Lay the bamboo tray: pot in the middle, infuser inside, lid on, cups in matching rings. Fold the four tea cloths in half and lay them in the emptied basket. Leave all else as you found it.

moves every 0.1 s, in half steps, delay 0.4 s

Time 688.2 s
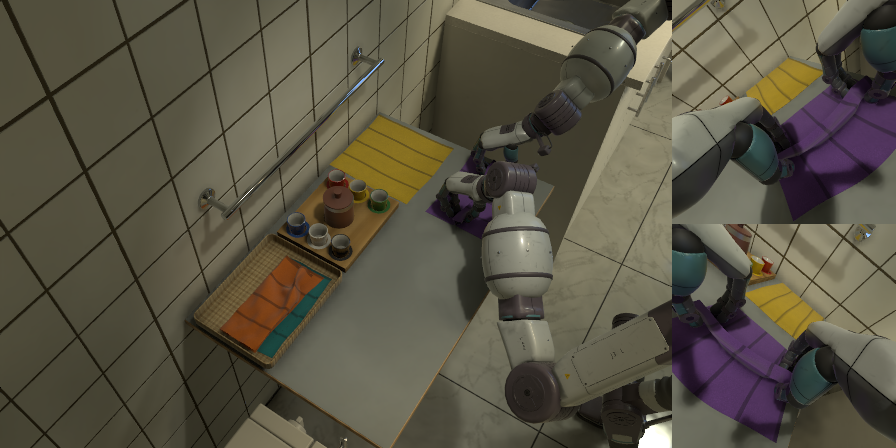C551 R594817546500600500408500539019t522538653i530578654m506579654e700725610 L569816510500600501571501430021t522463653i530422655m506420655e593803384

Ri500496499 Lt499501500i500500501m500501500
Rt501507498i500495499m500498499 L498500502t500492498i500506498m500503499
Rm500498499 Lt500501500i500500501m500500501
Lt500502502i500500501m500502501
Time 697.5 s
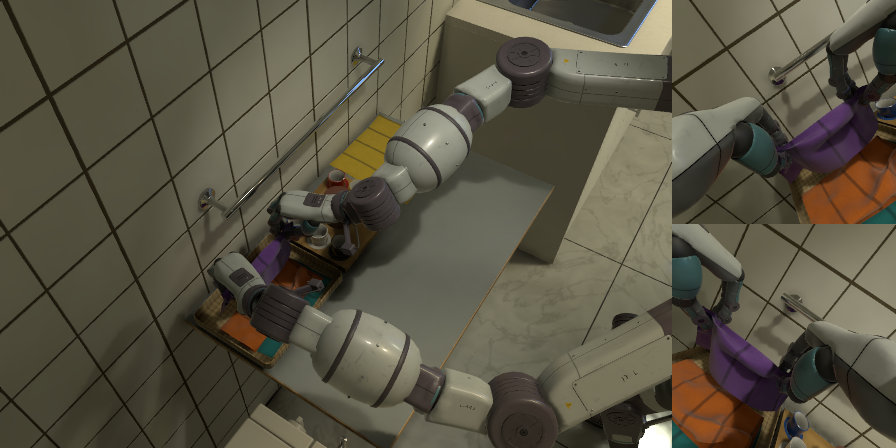C551 R462782468460590515415457532001t521549651i530570653m506571653e592722528 L436780433471591530563542435000t521450652i529432654m506433653e569770359

R472516518503500506500 L474518518505498505500
R480514515501500506500 L478516515
R484510513 L481510511503500504500
R487508510501500504500 L489506508
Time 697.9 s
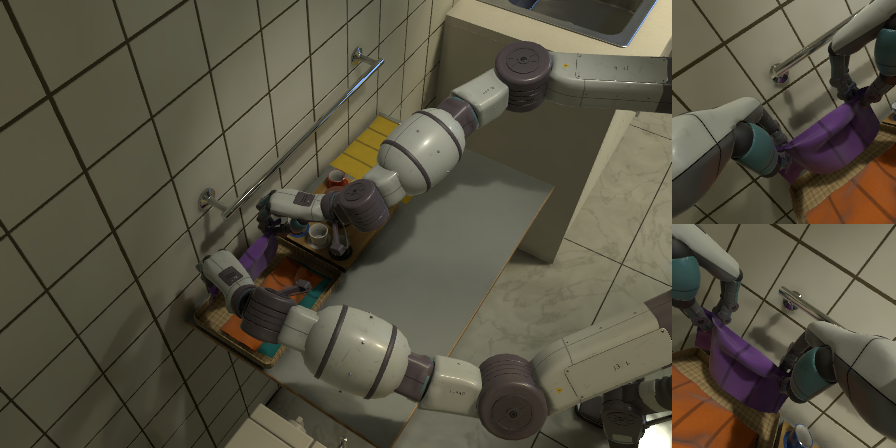C551 R455785473455588517418452531001t521549651i530570653m506571653e591722525 L429783438467588535561548437000t521450652i529432654m506433653e567769367

R493506505 L493506505
hold
hold
hold
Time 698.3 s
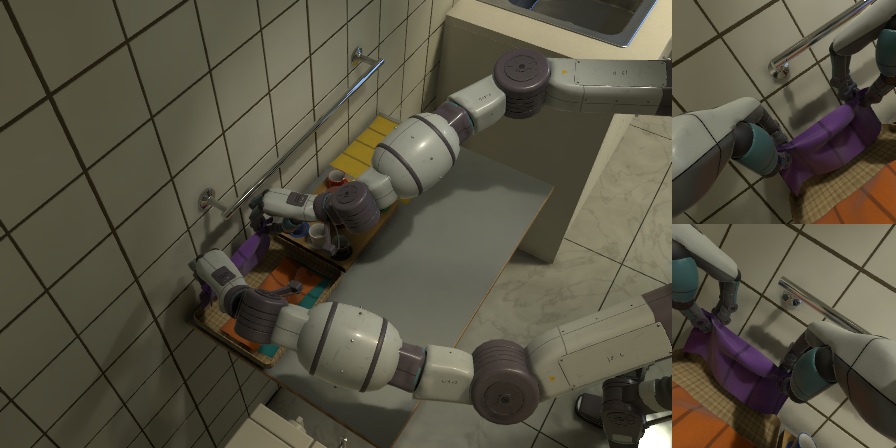C551 R450787476452586518420449531001t521549651i530570653m506571653e591725522 L424786441465586537560551438000t521450652i529432654m506433653e565768373

hold
L500502500
hold
hold
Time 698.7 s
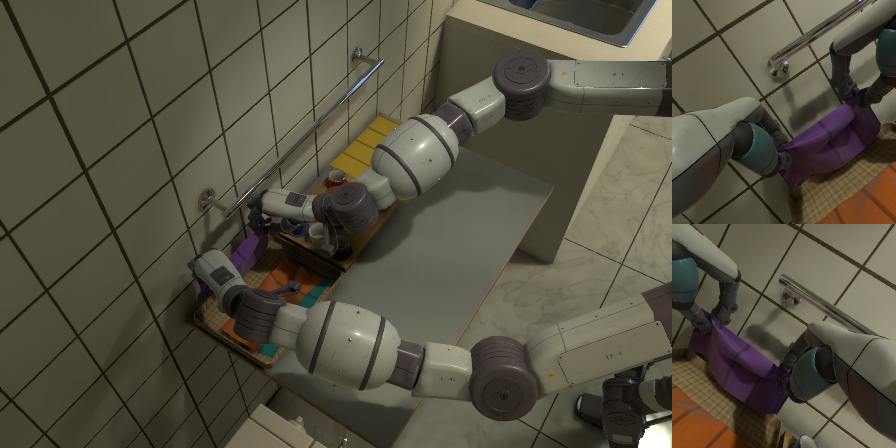C551 R450788476452586518420449531001t521549651i530570653m506571653e591725522 L424786441464586537560551438000t521450652i529432654m506433653e564767375

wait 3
R500504500502500500500 L500504500
R500508500 L502508498
R502514498 L504516497
R504520497e502522500 L504520497
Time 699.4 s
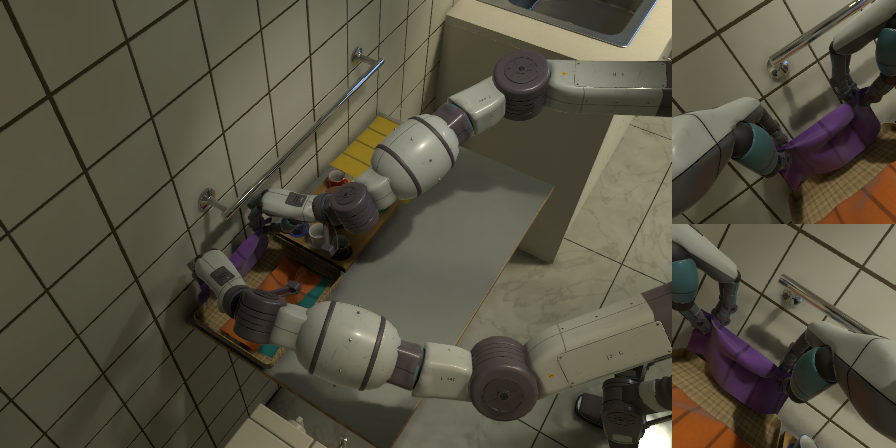C551 R450788476452586518420448531001t521549651i530570653m506571653e591725522 L424786441464586537560551438000t521450652i529432654m506433653e564767375

R508522497e505526503 L506524497500500502500
R510524497e502518500 L509524495
R509518493500500502500e500506498 L511520492
R513520490e500502498 L513518490502500500500
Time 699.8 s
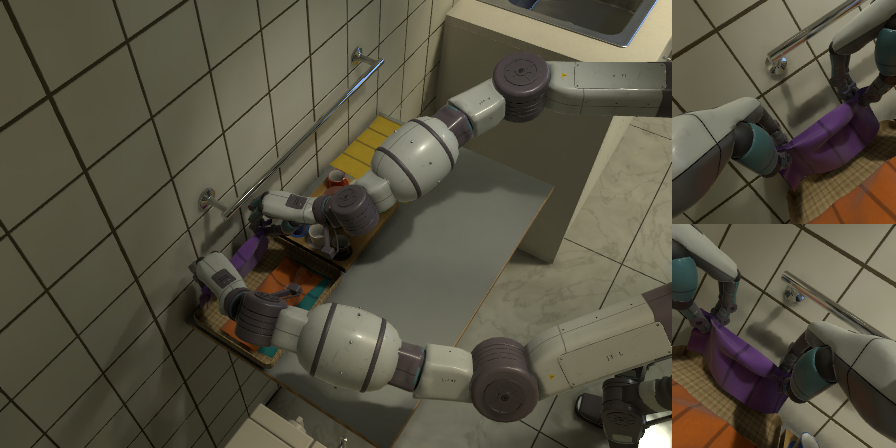C551 R450790476452586519420448530001t521549651i530570653m506571653e590726521 L424789441464586537560551438000t521450652i529432654m506433653e565768374

R515520490e500498500 L514520488502500500500
R515516492e498494500 L514516488
R517518489e498496500 L517518489
R517514489e498496500 L517518489
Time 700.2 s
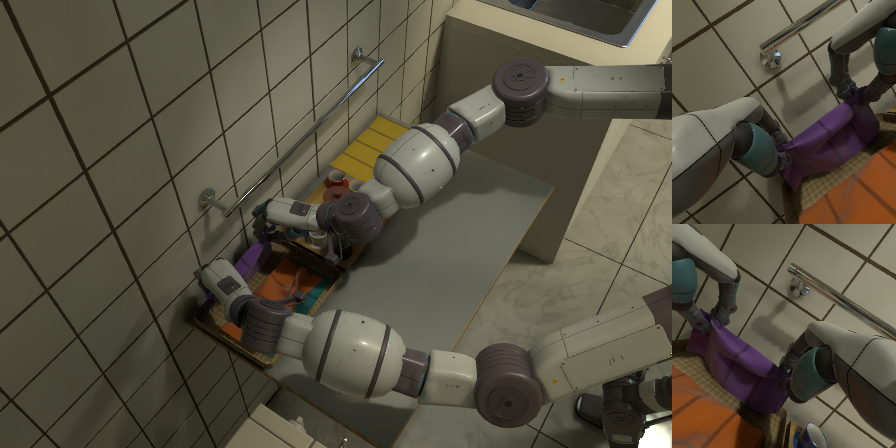C551 R452795475451585519420448530001t521549651i530570653m506571653e591730521 L426793440464586537559552438000t521450652i529432654m506433653e567771373

R515512490502500502500e500494498 L517516489502500502500
R516512487e497494496 L517516489
R516514487e498496498 L517516489
R517512489e498494498 L516516487
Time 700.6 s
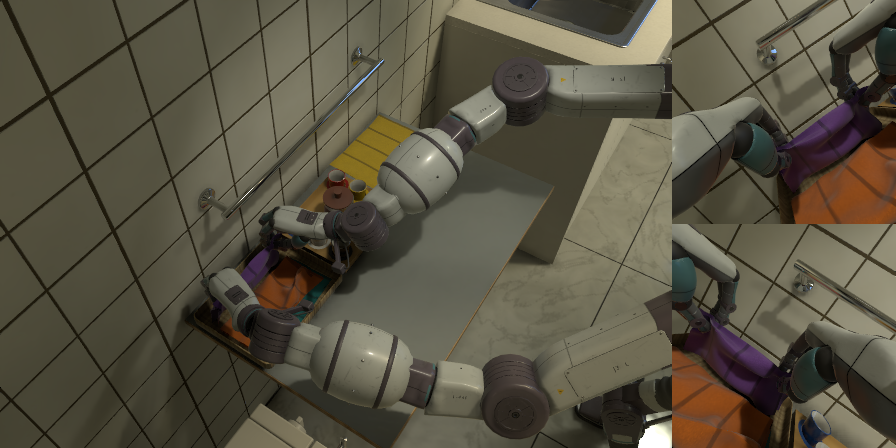C551 R455799473451585519420448530001t521549651i530570653m506571653e591729521 L429797437463585537559552439000t521450652i529432654m506433653e570776370

R516512487e500494498 L516514487
R518512487e500494498 L516512487
R518512487500502500500e500494498 L518514487
R518510487e500492498 L519514489502500502500
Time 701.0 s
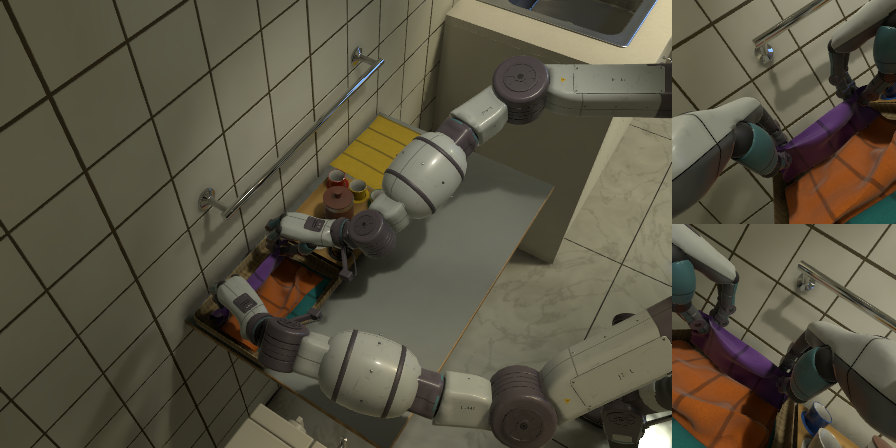C551 R459801471450585520421447530001t521549651i530570653m506571653e591728521 L433801435463585538559553439000t521450652i529432654m506433653e574780366

R516510487500500500500e497494496 L517514489
R515508490e497492496 L515512490
R513508492500500502500e500494498 L513510490
R509506495 L511508492
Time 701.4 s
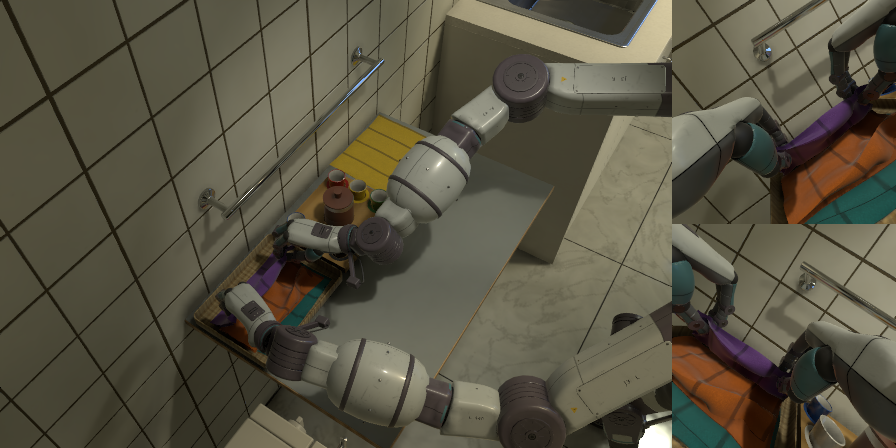C551 R463804468450584520421446530001t521549651i530570653m506571653e591727521 L437804432463584538559554439000t521450652i529432654m506433653e577783363

R507504495 L507506495
L504504497
hold
R500500500 L502500500
